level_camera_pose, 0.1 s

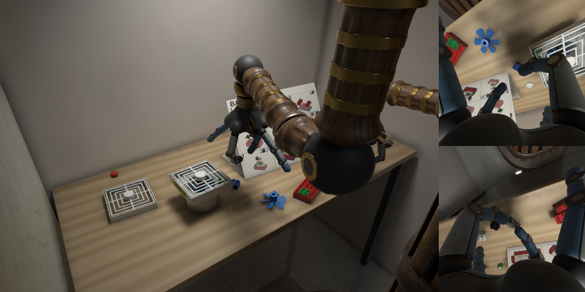R 481 601 873, 0 100 1, -85 0 53, 25, tips 0 -22 163, 129 0 169, 0 22 163, -131 0 169. L 74 513 788, 0 100 0, -62 0 -78, 41, tips 0 31 163, 146 0 157, 0 -30 162, -146 0 158. Base. Camera 1432, -1 51 86, 100 2 0
R620650468500600501415500553025t500500500i500500500m500500500r500500500 L518628447500600500438500422041t500500500i500500500m500500500r500500500 B500500500

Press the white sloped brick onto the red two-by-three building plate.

R608650461500600500422500562010t500512491i498500501m500481486r503500502 L518628447500600500438500422042
